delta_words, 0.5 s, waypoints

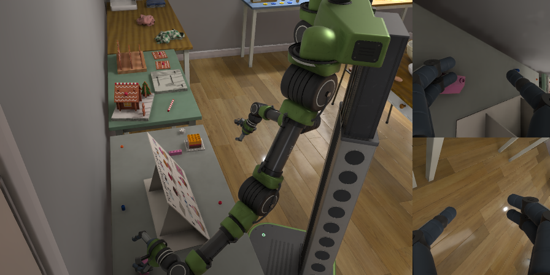R 192 1154 1637, -34 71 62, 23 -58 79, 71, tips 0 -44 145, 12 44 146, -12 44 146. L -239 1035 738, -70 57 43, -16 -71 69, 69, tips 0 44 144, 12 -43 146, -12 -41 145. Base. Camera 1843, 0 59 81, 100 0 0

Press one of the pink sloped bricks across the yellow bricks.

R right 0 close 1t500500500i500500501m500501500 L right 62 down 3 near 67 tipaway 0 open 5t500500500i500500500m500490500 B500500500
